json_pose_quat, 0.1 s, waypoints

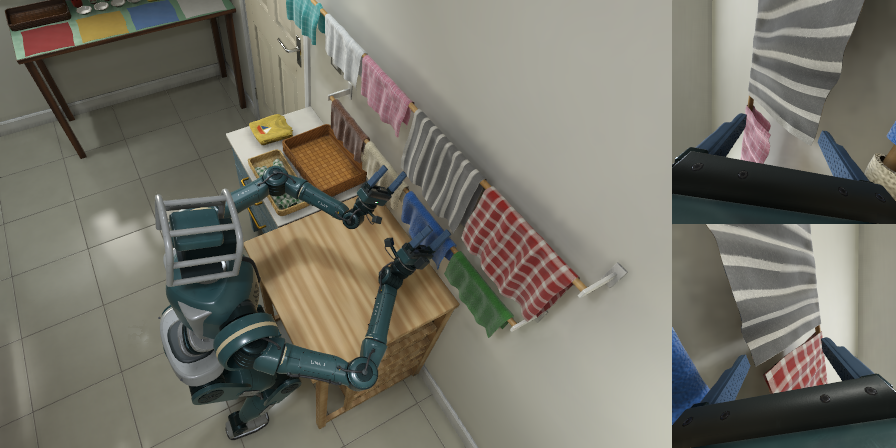R 648 -218 430, 65 0 76, -76 2 65, 100. L 656 30 437, 64 -1 77, 77 0 -64, 100. Base. Camera -5 -724 1510, 31 50 -81, 88 -48 3
{"right": {"position": [0.648, -0.218, 0.430], "rotation": [0.669, 0.242, 0.248, 0.658], "gripper": 0.100}, "left": {"position": [0.656, 0.030, 0.437], "rotation": [0.665, -0.236, 0.242, -0.666], "gripper": 0.100}, "base": [0.000, 0.000, 0.000]}

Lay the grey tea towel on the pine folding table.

{"right": {"position": [0.661, -0.217, 0.445], "rotation": [0.669, 0.242, 0.249, 0.657]}, "left": {"position": [0.668, 0.029, 0.453]}}
